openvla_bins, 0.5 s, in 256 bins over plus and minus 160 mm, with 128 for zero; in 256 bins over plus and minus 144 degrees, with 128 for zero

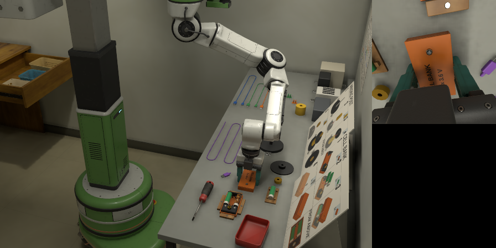R 242 215 1605, 1 87 50, -95 -15 28, 59. Base. Camera 1008, -1 -87 -50

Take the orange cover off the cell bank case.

128 128 128 128 128 128 196 128 128 128
